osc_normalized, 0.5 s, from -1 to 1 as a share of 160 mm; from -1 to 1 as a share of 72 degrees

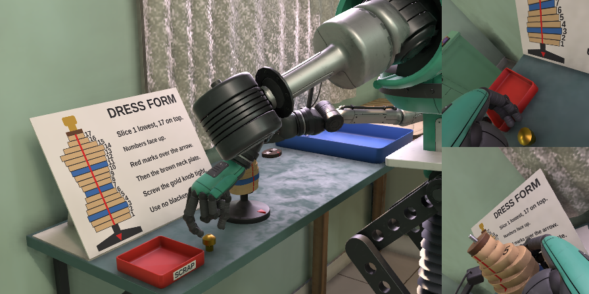R 404 104 190, -2 99 -17, 100 2 -1, 82, tips 15 -2 124, 21 95 125, 4 95 125, -12 96 122, -27 96 107. L 357 286 52, 0 0 -100, -37 -93 0, 36, tips 15 -21 124, 23 -72 125, 6 -72 125, -10 -40 67, -21 -39 60. Camera -295 1054 496, 60 -75 -27, -78 -62 -2

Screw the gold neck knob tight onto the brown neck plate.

[0.000, 0.000, 0.000, 0.000, 0.000, 0.000, -0.43, 0.001, 0.051, 0.000, 0.000, -0.057, 0.000, 0.000, -0.045, 0.000, 0.000, -0.042, 0.000, 0.001, -0.038, 0.016, 0.001, 0.001, -0.130, 0.000, 0.000, 0.000, 0.52, 0.000, -0.041, 0.000, 0.003, 0.045, 0.000, 0.000, 0.043, 0.000, 0.000, 0.000, 0.000, 0.000, 0.000, 0.000]
